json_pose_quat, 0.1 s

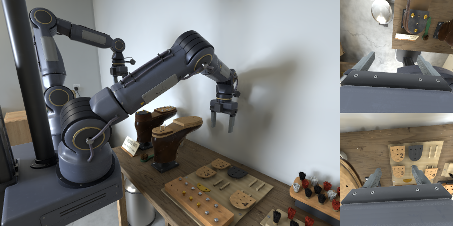R 617 -228 196, -1 0 -100, 1 -100 0, 79. L 364 258 340, 0 0 -100, 0 -100 0, 110. Base. Camera -43 -671 473, 61 75 -27, 78 -63 0
{"right": {"position": [0.617, -0.228, 0.196], "rotation": [0.001, 1.000, 0.005, -0.004], "gripper": 0.079}, "left": {"position": [0.364, 0.258, 0.340], "rotation": [0.000, 1.000, 0.000, -0.001], "gripper": 0.110}, "base": [0.000, 0.000, 0.000]}

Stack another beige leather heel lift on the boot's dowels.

{"right": {"position": [0.626, -0.235, 0.146], "rotation": [0.002, 1.000, 0.005, -0.001]}, "left": {"position": [0.364, 0.257, 0.341]}}
